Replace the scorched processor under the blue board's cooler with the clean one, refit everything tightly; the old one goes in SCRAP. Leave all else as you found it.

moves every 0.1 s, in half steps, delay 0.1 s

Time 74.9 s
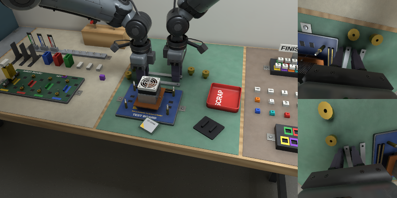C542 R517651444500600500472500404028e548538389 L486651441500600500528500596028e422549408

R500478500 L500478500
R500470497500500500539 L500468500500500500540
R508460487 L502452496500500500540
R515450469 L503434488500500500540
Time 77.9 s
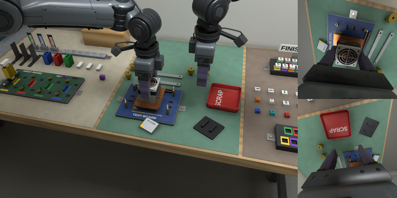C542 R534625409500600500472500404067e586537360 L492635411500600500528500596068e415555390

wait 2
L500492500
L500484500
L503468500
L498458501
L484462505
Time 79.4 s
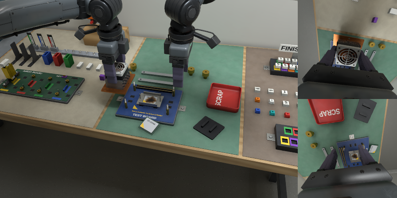C542 R511625410500600500472500404067e569544368 L463625419500600500528500596068e401556368

R415500503 L451498514e485496484
R431500501 L476498508e494498492
R451500501 Le500500497
R476500501 L503498500
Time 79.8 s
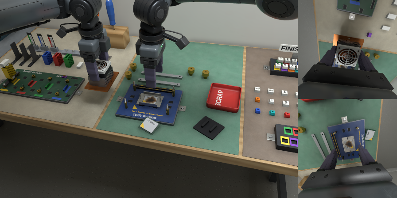C542 R494625410500600500472500404067e557546373 L454625422500600500528500596068e399555366

hold
hold
hold
R500518500
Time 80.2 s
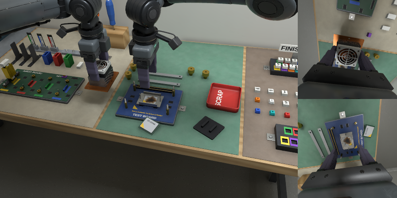C542 R493625410500600500472500404067e556546373 L454625422500600500528500596068e399555366

R500538500
R502556499
R500564500
R501560502
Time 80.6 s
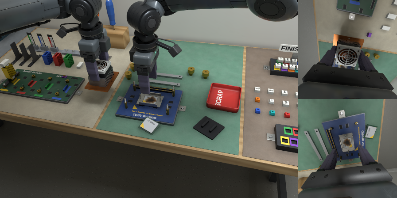C542 R493635410501600500472500404067e556547373 L454625422500600500528500596068e399555366

R498546501
R500534500
R500526500
R500518500
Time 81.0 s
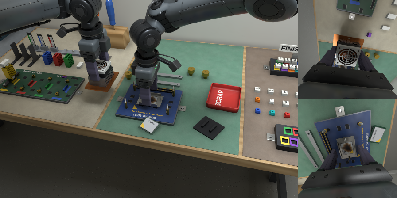C542 R493644410500600500472500404067e554547373 L454625422500600500528500596068e399555366

R498510501
hold
hold
R500500500500500500460
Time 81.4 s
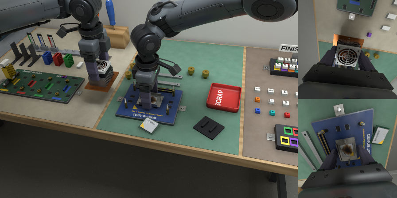C542 R493646410500600500472500404067e554547373 L454625422500600500528500596068e399555366

R500500500500500500460
R500500500500500500460
hold
R500500500500500500460
R500500500500500500490
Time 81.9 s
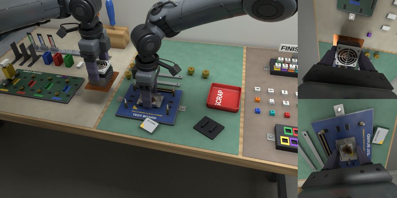C542 R493646410500600500472500404053e554547373 L454625422500600500528500596068e399555366

R500500500500500500490
R500500500500500500490
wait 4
R500492500
R500484500
R500472500
R502464503
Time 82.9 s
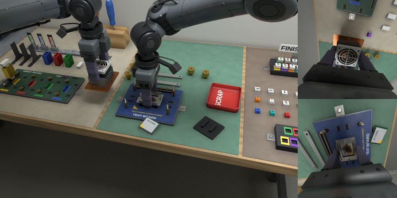C542 R493643410500600500472500404053e555547373 L454625422500600500528500596068e399555366

R518462511
R538466521
R565474534
R585484544
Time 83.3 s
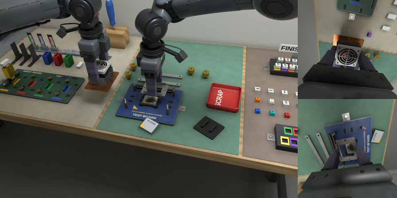C542 R501636415500600500472500404053e561545373 L454625422500600500528500596068e399555366

R597498550
R594510550
R586528546
R578542542
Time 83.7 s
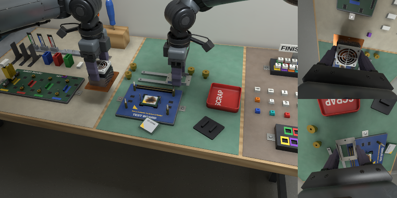C542 R521638425500600500472500404053e570540375 L454625422500600500528500596068e399555366

R553550528
R529552516
R509540506
R501524502
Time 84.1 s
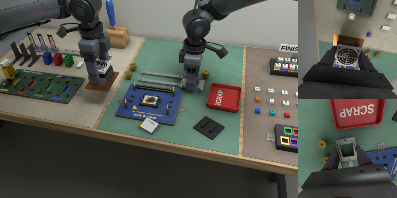C542 R529648429500600500472500404053e568540377 L454625422500600500528500596068e399555366

R500514500
R500508500500500500514
hold
R500500500
